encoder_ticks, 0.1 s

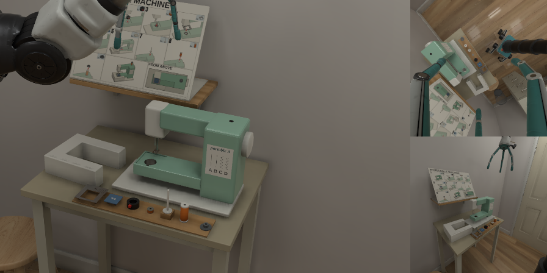R joints 16 134 -10 115 -46 79 98, 330 -363 1357, 3 5 -100, -6 100 5, 175, tips 0 -96 200, 83 48 200, -83 48 200. Torso joints 529. Base. Camera -945 -427 1757, 88 -8 -47, -6 -100 6
2228,3570,1932,3360,1529,2943,3160,175,0,-96,200,83,48,200,-83,48,200,529,0,0,2048

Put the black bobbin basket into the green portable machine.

2326,3499,1821,3383,1470,2954,3086,175,0,-96,200,83,48,200,-83,48,200,530,0,0,2048
